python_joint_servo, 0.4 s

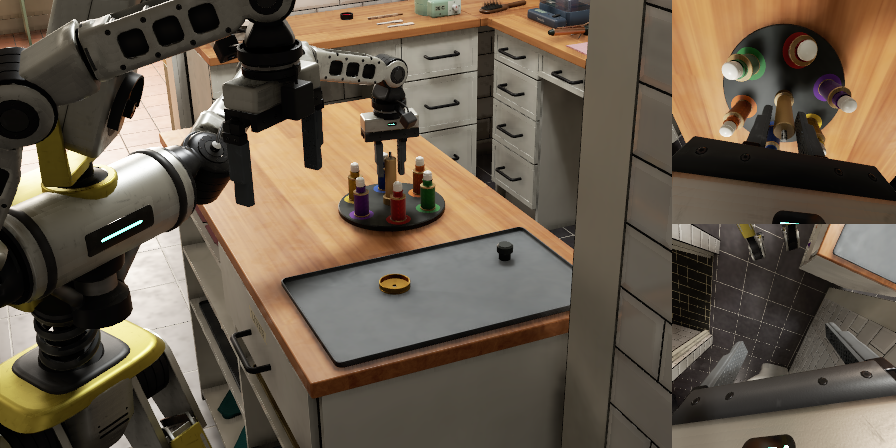R joints 152 -6 -131 51 -18 105 -137, 404 5 432, 0 0 -100, 0 100 0, 110. L joints 50 118 -91 54 127 -74 67, 36 762 91, 0 0 -100, -68 -74 0, 33. Torso joints 388. Base. Camera 1071 -747 848, -56 71 -43, 80 60 -5
right.servo_j([2.657, -0.108, -2.282, 0.887, -0.306, 1.839, -2.399])
right.gripper.move(0.110)
left.servo_j([0.879, 2.061, -1.582, 0.938, 2.220, -1.286, 1.175])
left.gripper.move(0.033)
torso.move(0.388)
base.move(0.000, 0.000, 0.000)

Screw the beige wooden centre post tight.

right.servo_j([2.658, -0.107, -2.282, 0.891, -0.306, 1.836, -2.398])
left.servo_j([0.740, 2.058, -1.594, 0.935, 2.370, -1.234, 1.999])
